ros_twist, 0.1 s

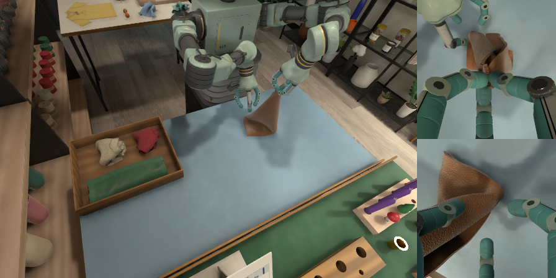R 382 -25 77, 41 6 -91, -83 44 -34, 56, tips 0 -36 147, 31 18 147, -31 18 147. L 481 11 245, -29 0 -96, -20 98 6, 1, tips 0 11 145, 7 -2 143, -3 -5 142. Base. Camera 914 -519 742, -52 29 -81, 41 91 6

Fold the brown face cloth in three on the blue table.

right_twist: {linear: {x: 0.057, y: 0.010, z: -0.103}, angular: {x: 0.00, y: 0.00, z: 0.00}}
right_gripper: {position: 0.056}
right_thumb: {thumb_x: 0.000, thumb_y: 0.000, thumb_z: 0.000}
right_index: {index_x: 0.000, index_y: 0.000, index_z: 0.000}
right_middle: {middle_x: 0.000, middle_y: 0.000, middle_z: 0.000}
left_twist: {linear: {x: 0.002, y: -0.006, z: -0.001}, angular: {x: 0.00, y: 0.00, z: 0.00}}
left_gripper: {position: 0.000}
left_thumb: {thumb_x: 0.000, thumb_y: 0.000, thumb_z: 0.000}
left_index: {index_x: 0.000, index_y: 0.000, index_z: 0.000}
left_middle: {middle_x: 0.000, middle_y: 0.000, middle_z: 0.000}
cmd_vel: {linear: {x: 0.000, y: 0.000}, angular: {z: 0.00}}
